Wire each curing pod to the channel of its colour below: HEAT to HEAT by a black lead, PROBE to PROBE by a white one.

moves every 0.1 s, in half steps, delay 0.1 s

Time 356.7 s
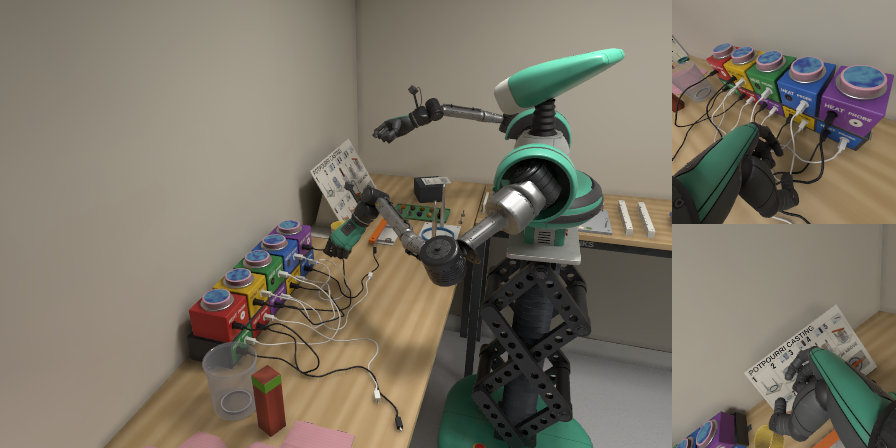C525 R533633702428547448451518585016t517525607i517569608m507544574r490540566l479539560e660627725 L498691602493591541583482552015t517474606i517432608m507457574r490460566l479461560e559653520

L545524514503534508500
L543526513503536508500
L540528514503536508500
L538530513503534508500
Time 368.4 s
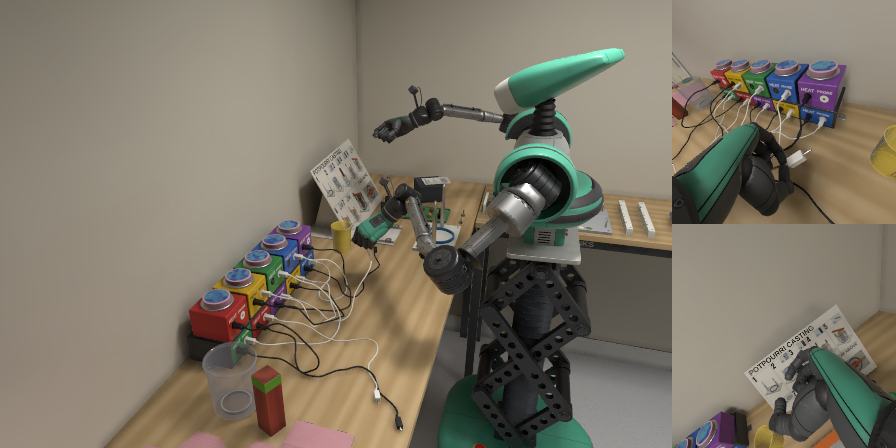C525 R533633702428547448451518585016t517525607i517569608m507544574r490540566l479539560e660627725 L515688612482592536586497550000t517463606i519448608m507455563r490457556l478458551e563662526

L446476526504464500500t501492496i501507496m500499499l500500499
L443496527504464500500t501494497i501506497
L443512527504464500500i501507496
L444528526504464500500t502492496i502508495
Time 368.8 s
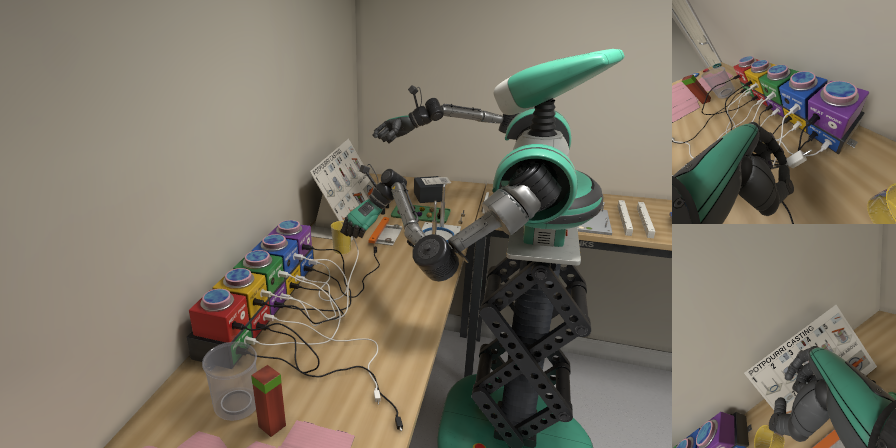C525 R533633702428547448451518585016t517525607i517569608m507544574r490540566l479539560e660627725 L503683617474590534570493571000t517463606i519448608m507455563r490457556l478458551e558662541

L451540522504464500500t502490495i502509494
L457548518504464500500t502489494i502511493e501496559
L462554517504466502500t502488493e505494556
L468554515504472502500t502486492i502513491
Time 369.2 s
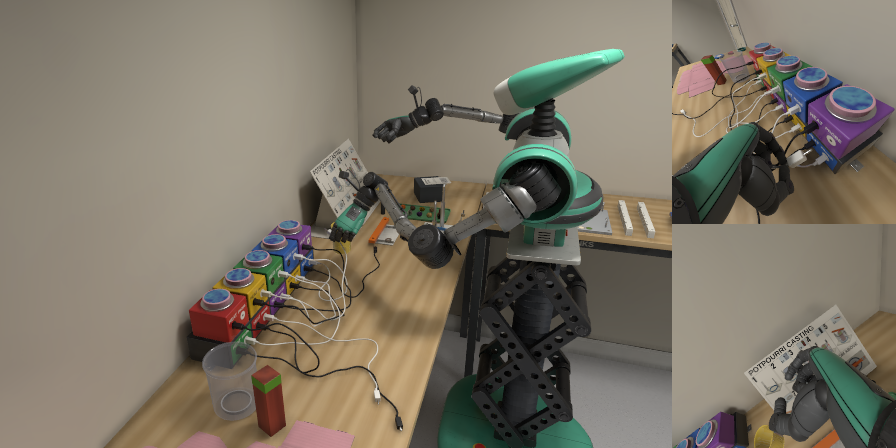C525 R533633702428547448451518585016t517525607i517569608m507544574r490540566l479539560e660627725 L492690621466590529548490587000t517463606i519448608m507454563r490457556l478458551e558662555

L476550512504480502500
L484538505502490501500
L490524502
L495512502t502488494i502511493
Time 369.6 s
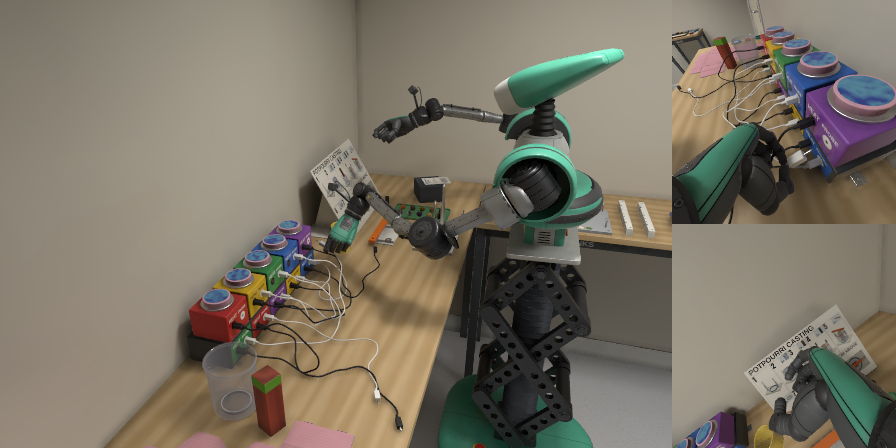C525 R533633702428547448451518585016t517525607i517569608m507544574r490540566l479539560e660627725 L486701624461589524534489593000t517462606i520448608m507454563r490457556l478458551e559661564

Lt501492496i501508496
Lt501494497i501506497
Li501507496
hold
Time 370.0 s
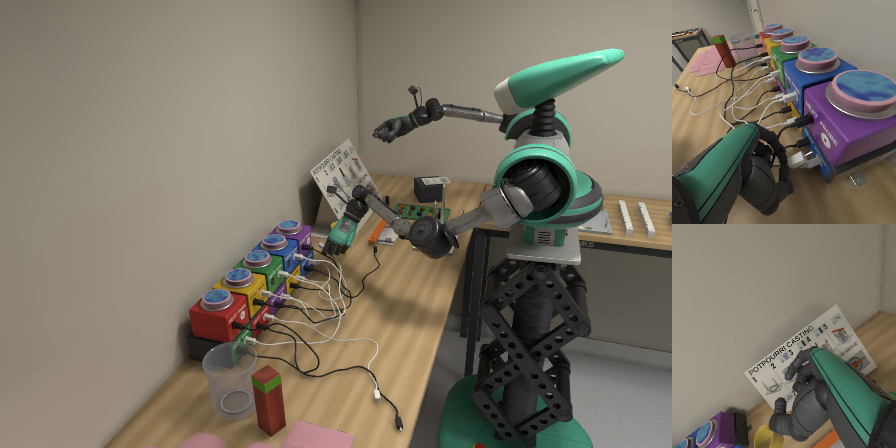C525 R533633702428547448451518585016t517525607i517569608m507544574r490540566l479539560e660627725 L486702624461589525534489593000t517463607i521448608m507454563r490457556l478458551e560661565

hold
hold
L493496501501494494500
L486492502502488487500
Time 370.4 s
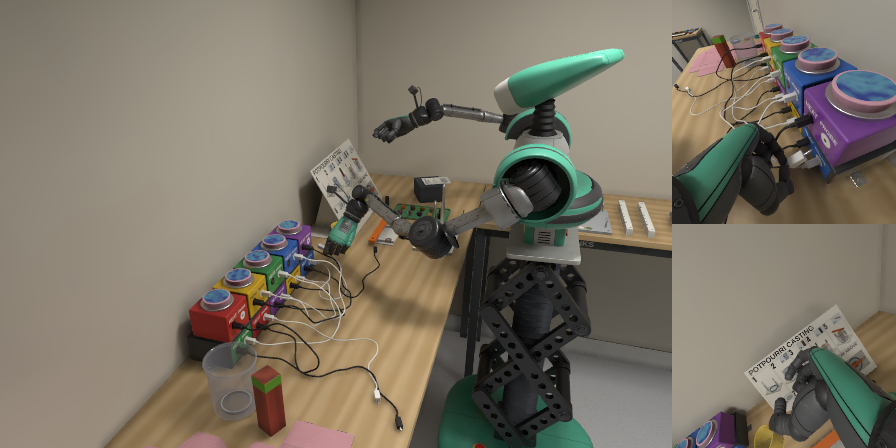C525 R533633702428547448451518585016t517525607i517569608m507544574r490540566l479539560e660627725 L486702624461589525534489593000t517463607i519448608m507454562r490457556l478458551e560661565

L482488504502486483500
L485490503501486485500
L490494502500492491500
hold
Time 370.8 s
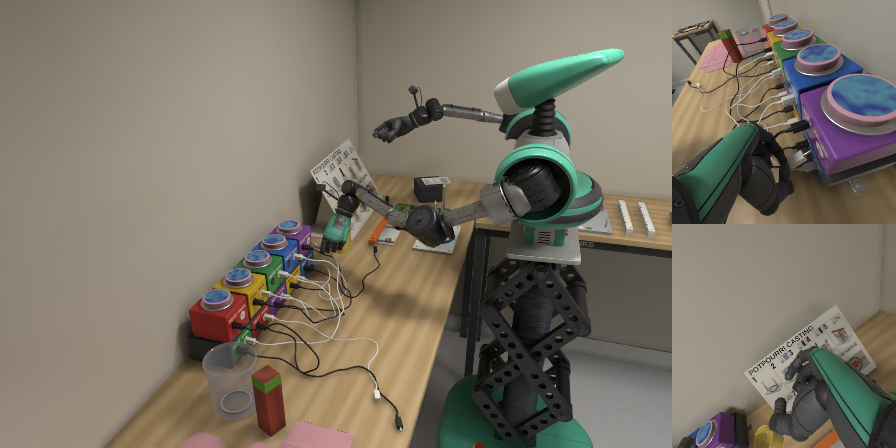C525 R533633702428547448451518585016t517525607i517569608m507544574r490540566l479539560e660627725 L483701624469592522524485596000t517463607i519448608m507454562r490457556l478458551e558655573

hold
hold
hold
hold
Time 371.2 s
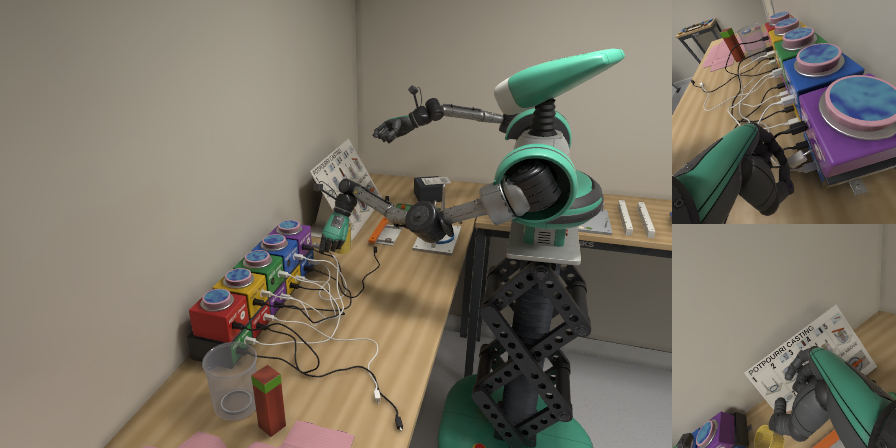C525 R533633702428547448451518585016t517525607i517569608m507544574r490540566l479539560e660627725 L482700624470593522522484596000t517463607i519448608m507454562r490457556l478458551e558654574

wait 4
L502496505
L502492510
L500494509
L495498504
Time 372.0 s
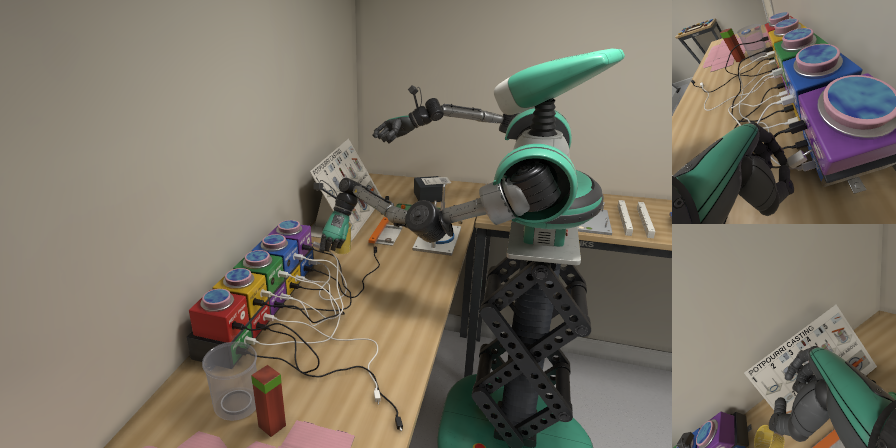C525 R533633702428547448451518585016t517525607i517569608m507544574r490540566l479539560e660627725 L482700625470593522523484596000t517463607i519448608m507454562r490457556l478458551e558653575

L492498503
L492498503
L494498504
L495498502
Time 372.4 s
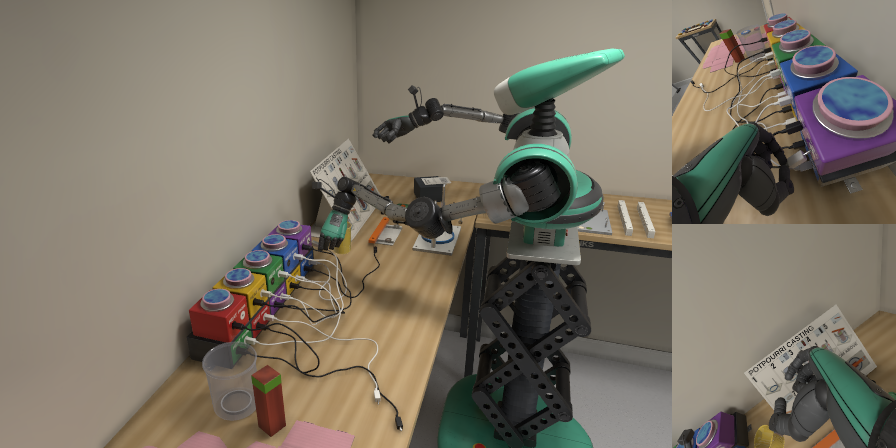C525 R533633702428547448451518585016t517525607i517569608m507544574r490540566l479539560e660627725 L481699626470593522523484596000t517463607i519448608m507454562r490457556l478458551e558652577

L496492498t501492496
L497488496t502491495i502509494
L496488495t502489494i502510493
L493488496t503488493i503511492
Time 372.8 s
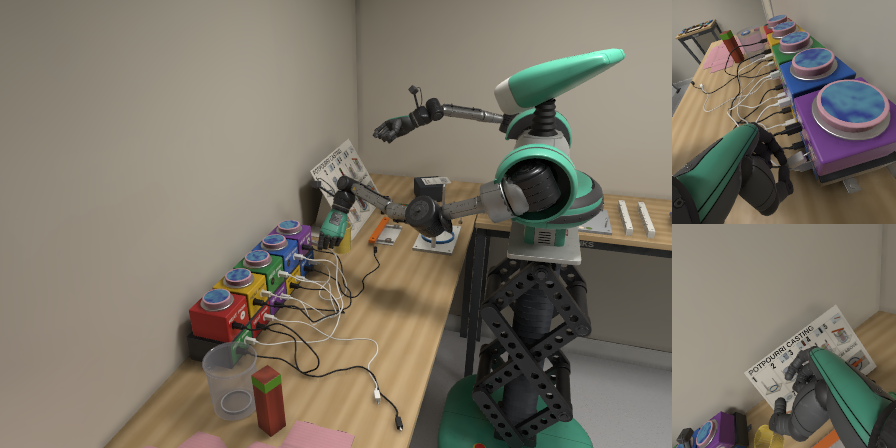C525 R533633702428547448451518585016t517525607i517569608m507544574r490540566l479539560e660627725 L481698626470593522523484596000t516463607i519448608m507454562r490457556l478458551e558651577

L493486496t503487493i503512492
L492486498t503485492i503513491
hold
L495496502t504485491
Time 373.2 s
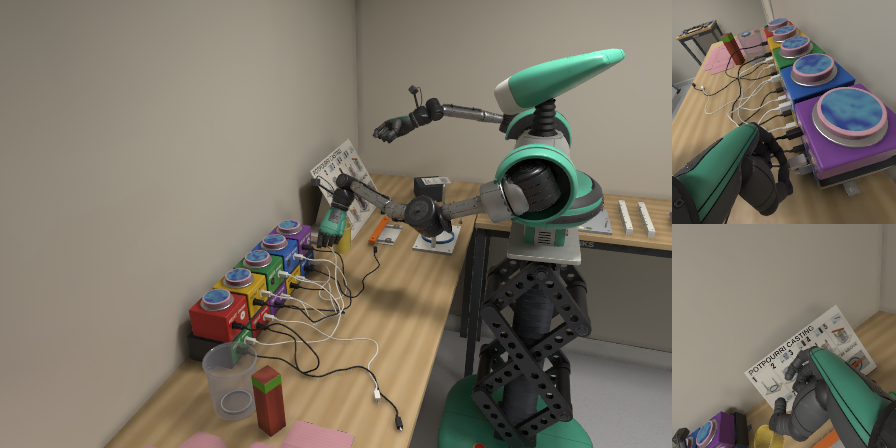C525 R533633702428547448451518585016t517525607i517569608m507544574r490540566l479539560e660627725 L480696625470593522523484596000t516463607i519448608m507454562r490457556l478458551e557650576

Li503514491
L497496501
hold
hold
